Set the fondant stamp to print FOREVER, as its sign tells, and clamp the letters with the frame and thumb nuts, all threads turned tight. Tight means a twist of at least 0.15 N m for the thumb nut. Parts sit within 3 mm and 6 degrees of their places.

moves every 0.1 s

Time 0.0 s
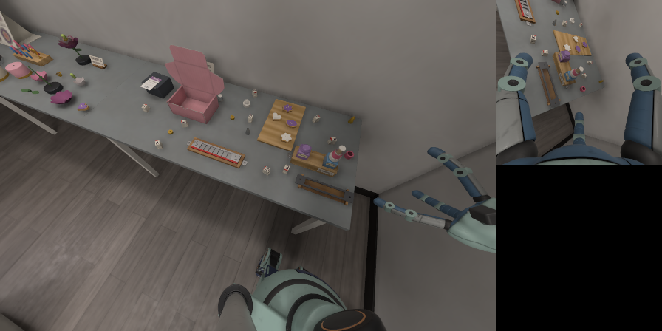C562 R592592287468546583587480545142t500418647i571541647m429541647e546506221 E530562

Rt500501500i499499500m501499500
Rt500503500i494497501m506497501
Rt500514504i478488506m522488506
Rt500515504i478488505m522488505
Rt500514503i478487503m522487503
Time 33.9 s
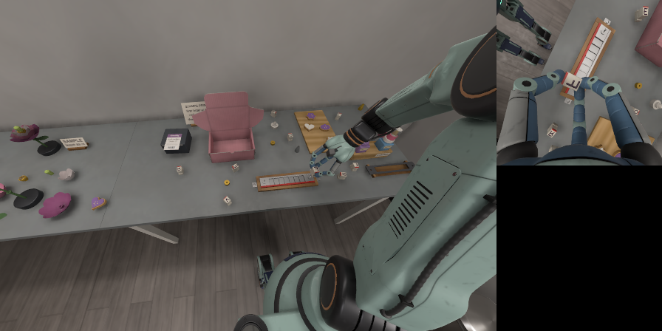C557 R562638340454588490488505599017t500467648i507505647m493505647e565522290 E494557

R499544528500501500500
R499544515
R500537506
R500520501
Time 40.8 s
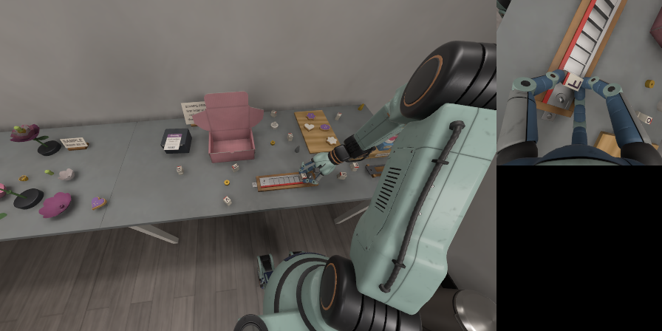C557 R561668348449586505488487598021t500465647i508506647m492505647e574538307 E494557

Rt500494500
Rt500494500i501501500m499501500
Rt500494500
Ri500499500
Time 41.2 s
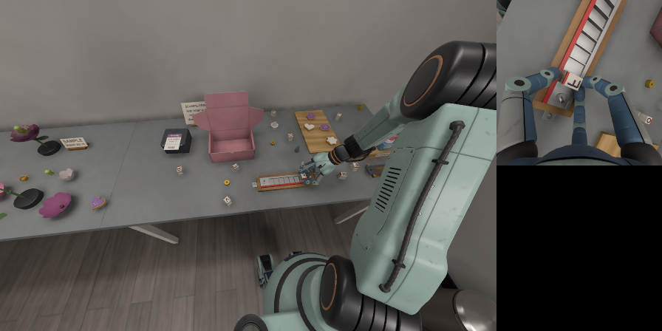C557 R561668348449586505488487598028t500457647i510507647m491506647e574538307 E494557

hold
Rt500500499m499499500
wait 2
R500482501499500500500
R499465504497504500500
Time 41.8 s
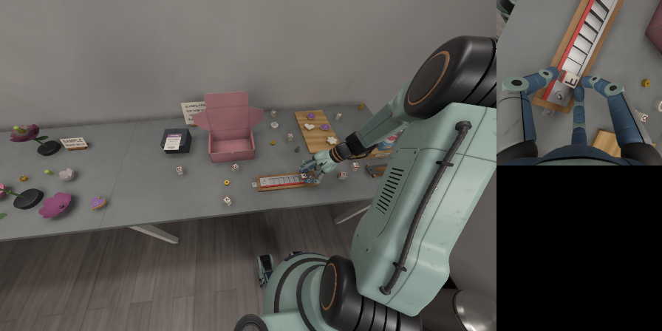C557 R561663348449586505489488599028t500457646i510506647m490506647e573536305 E494557

R498465513489518499500
R498474524480533498500
R498484529476541497500
R497491529475544497500
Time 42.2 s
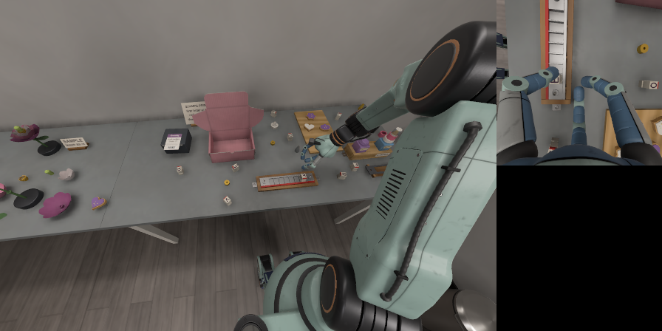C557 R560652359454589503538517591028t500457646i510506647m490505647e569531302 E494557

R497495528476544497500
R498497528478544497500
R497497528479545496500
R497498527479544496500
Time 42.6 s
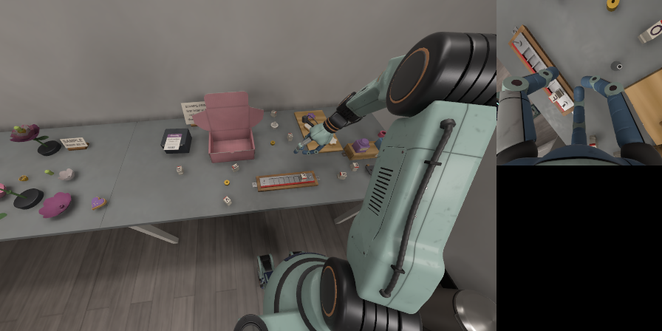C557 R559651371460592501585537538028t500457646i510506647m490505647e566535307 E494557

R497499528480545496500
R498501528481546495500
R497501528482546495500
R497500528483546495500
